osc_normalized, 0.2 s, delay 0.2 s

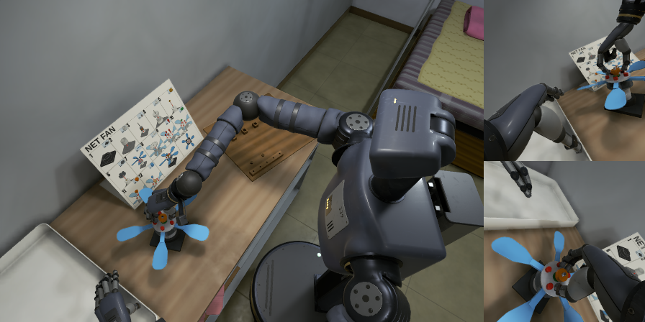R 619 -23 153, 0 -1 -100, 99 17 0, 34, tips 15 22 124, 24 71 125, 6 72 125, -10 41 63, -21 39 58. L 668 213 151, 16 -54 -82, -67 55 -50, 96, tips 15 12 123, 21 -106 124, 4 -106 125, -13 -107 122, -28 -104 102. Base. Camera 358 361 1088, 2 -57 -82, -99 -11 5

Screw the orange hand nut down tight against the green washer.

[0.000, 0.000, 0.000, 0.002, -0.002, 0.417, 0.30, 0.000, 0.000, 0.000, 0.000, 0.000, 0.000, 0.000, 0.000, 0.000, 0.000, 0.001, 0.006, 0.000, 0.000, 0.000, 0.000, 0.000, 0.000, 0.000, 0.000, 0.000, -1.00, 0.000, 0.000, 0.000, 0.000, 0.000, 0.000, 0.000, 0.000, 0.000, 0.000, 0.000, 0.000, 0.000, 0.000, 0.000, 0.000, 0.000, 0.000]
